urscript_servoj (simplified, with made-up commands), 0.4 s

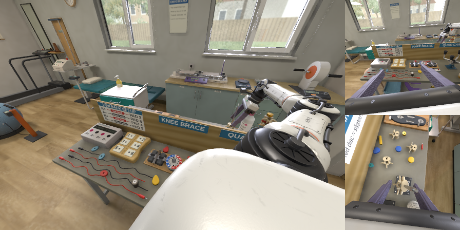R joints 101 118 -99 48 -75 84 -83, 98 -793 148, 34 7 -94, 21 -98 1, 76. L joints 18 28 0 132 -95 81 -19, 403 69 322, 30 -89 -35, -94 -34 6, 128. Torso joints 389. Base. Head -58 34. Camera 117 -75 597, 44 -70 -56, -85 -53 0
right: servoj([1.7692, 2.0656, -1.7224, 0.8431, -1.3016, 1.4728, -1.4560])
right: rq_move(104)
left: servoj([0.3214, 0.4925, -0.0023, 2.3110, -1.6569, 1.4076, -0.3361])
left: rq_move(0)
set_torso([0.389])
set_base([0.000, 0.000, 0.0000])
set_head([-1.0126, 0.5940])

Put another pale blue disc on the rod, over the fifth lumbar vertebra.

right: servoj([1.6426, 2.0364, -1.4823, 0.9935, -1.3036, 1.5525, -1.2492])
right: rq_move(129)
left: servoj([0.3250, 0.4927, -0.0025, 2.3112, -1.6562, 1.4088, -0.3326])
set_torso([0.388])
set_base([0.000, 0.000, 0.0001])
set_head([-1.0114, 0.5946])
